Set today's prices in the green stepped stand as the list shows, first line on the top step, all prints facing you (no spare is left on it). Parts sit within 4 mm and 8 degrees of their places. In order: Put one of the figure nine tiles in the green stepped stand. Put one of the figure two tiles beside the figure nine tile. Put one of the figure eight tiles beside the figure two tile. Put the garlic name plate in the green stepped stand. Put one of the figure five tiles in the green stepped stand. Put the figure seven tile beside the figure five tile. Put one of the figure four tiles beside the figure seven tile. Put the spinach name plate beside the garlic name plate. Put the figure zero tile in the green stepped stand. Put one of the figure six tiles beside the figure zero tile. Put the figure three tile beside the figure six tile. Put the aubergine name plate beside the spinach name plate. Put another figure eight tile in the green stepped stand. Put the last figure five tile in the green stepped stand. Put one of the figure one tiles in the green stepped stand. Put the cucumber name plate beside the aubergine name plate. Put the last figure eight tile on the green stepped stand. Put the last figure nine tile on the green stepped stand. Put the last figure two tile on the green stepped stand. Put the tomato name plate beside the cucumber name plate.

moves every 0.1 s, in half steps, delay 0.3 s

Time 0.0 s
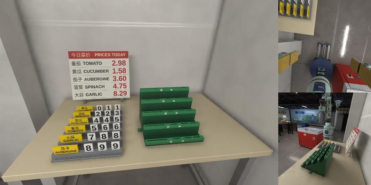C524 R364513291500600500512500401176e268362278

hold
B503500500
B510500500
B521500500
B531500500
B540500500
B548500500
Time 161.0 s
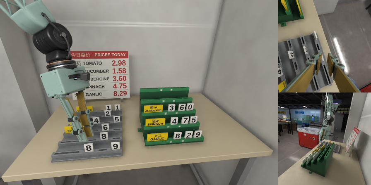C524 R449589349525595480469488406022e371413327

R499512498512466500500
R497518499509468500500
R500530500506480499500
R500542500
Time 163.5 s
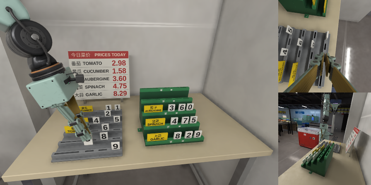C524 R450586348528596504512500401005e367408314

R601484554
R601484554
R600484552
R600484552
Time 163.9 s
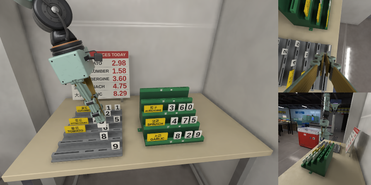C524 R465573357526597503512500401005e369409315

R600484552
R600484552
R600486552
R601486554
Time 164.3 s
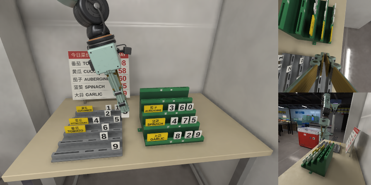C524 R487569369525597503512500401005e382417322

R601486554
R600484552
R600484552
R601486554
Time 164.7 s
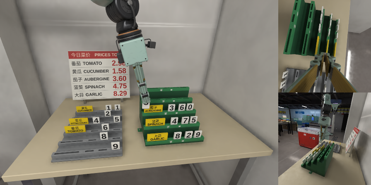C524 R508566380525597502512500401005e395428329

R601488554
R600488552
R592490547
R584492545
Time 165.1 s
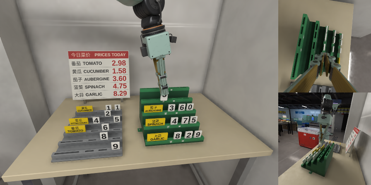C524 R530561392525597502512500401005e409443337

R574504539
R564520533
R550532525
R528534514
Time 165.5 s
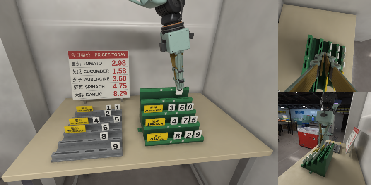C524 R549558402525597503512500401005e424464345

R509524504
hold
hold
hold
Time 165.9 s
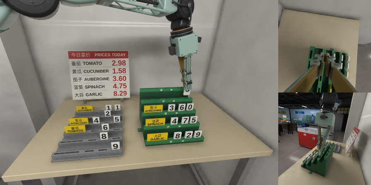C524 R559564408526596503512500401005e433481350

hold
hold
hold
R501506502
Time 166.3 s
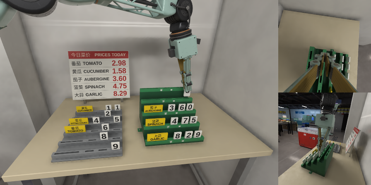C524 R559565408528596503512500401005e432479349

R502510503
R502512503
R500508500
R500508500
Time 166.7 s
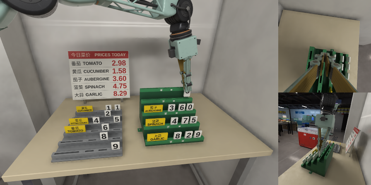C524 R559565408528596503512500401005e432479349

R500508500
R500512500
R499510498
R500510500
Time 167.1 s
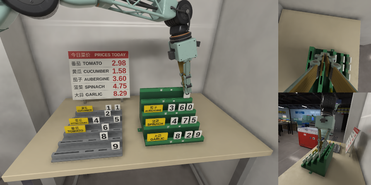C524 R560567408528596503512500401005e432480350

R500508500
R500512500
R500510500
R500506500
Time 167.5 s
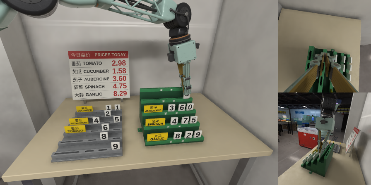C524 R559569408528596503512500401005e432479350

R500504500500500500516
hold
hold
hold
